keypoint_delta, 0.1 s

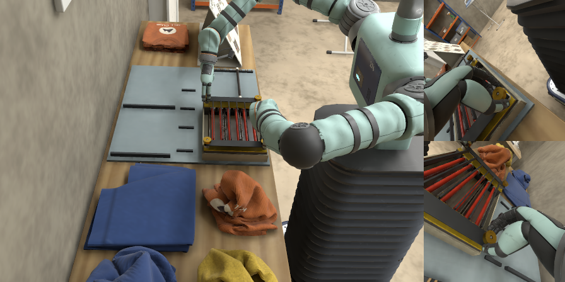R 23 846 1220, -1 100 0, -18 0 -98, 25, tips 10 20 105, 21 55 105, 6 59 106. L 203 848 982, 0 100 -1, -17 -1 -99, 23, tips 18 -22 104, 22 -59 106, 4 -55 104. Base. Camera 927, 3 66 75, 100 -5 0

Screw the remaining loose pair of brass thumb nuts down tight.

R500501501483500506517500494t502497499i500505500m500502500 L501500499517501496485501505t500502500i500497499m500497500 B500500500
